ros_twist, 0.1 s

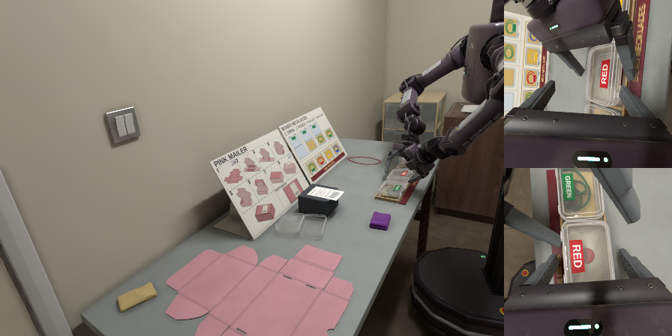R 351 115 38, 23 46 -86, 95 -29 10, 102. L 352 156 78, 53 -57 -63, -67 18 -72, 110. Base. Camera 428 1452 605, 38 -85 -36, -92 -37 -11

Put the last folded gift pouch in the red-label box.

right_twist: {linear: {x: -0.052, y: -0.071, z: 0.120}, angular: {x: -0.05, y: 0.00, z: 0.04}}
right_gripper: {position: 0.102}
left_twist: {linear: {x: 0.007, y: -0.001, z: 0.027}, angular: {x: 0.00, y: 0.00, z: 0.00}}
left_gripper: {position: 0.110}
cmd_vel: {linear: {x: 0.000, y: 0.000}, angular: {z: 0.00}}
